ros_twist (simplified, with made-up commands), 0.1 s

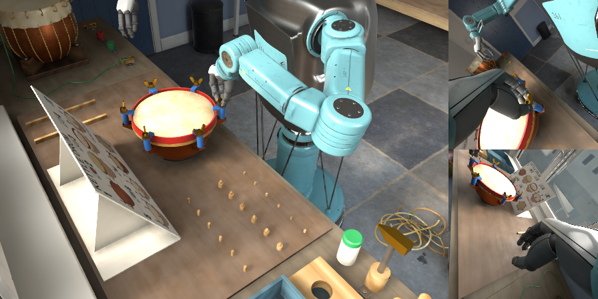R 502 -330 211, 0 0 -100, 62 78 0, 26, tips 15 26 125, 24 67 126, 6 67 125. L 368 109 175, 0 -4 -100, -8 100 -4, 8, tips 15 -34 124, 24 -57 126, 6 -56 125. Base. Camera 727 934 790, -30 -68 -67, -91 41 -1

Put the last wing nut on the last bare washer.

right_twist: {linear: {x: 0.000, y: 0.000, z: 0.000}, angular: {x: 0.00, y: 0.00, z: 0.00}}
right_gripper: {position: 0.027}
right_thumb: {thumb_x: 0.000, thumb_y: 0.000, thumb_z: 0.000}
right_index: {index_x: 0.000, index_y: 0.000, index_z: 0.000}
right_middle: {middle_x: 0.000, middle_y: 0.000, middle_z: 0.000}
left_twist: {linear: {x: 0.001, y: -0.001, z: -0.017}, angular: {x: 0.00, y: 0.00, z: 0.00}}
left_gripper: {position: 0.000}
left_thumb: {thumb_x: 0.000, thumb_y: 0.000, thumb_z: 0.000}
left_index: {index_x: 0.000, index_y: 0.000, index_z: 0.000}
left_middle: {middle_x: 0.000, middle_y: 0.000, middle_z: 0.000}
cmd_vel: {linear: {x: 0.000, y: 0.000}, angular: {z: 0.00}}
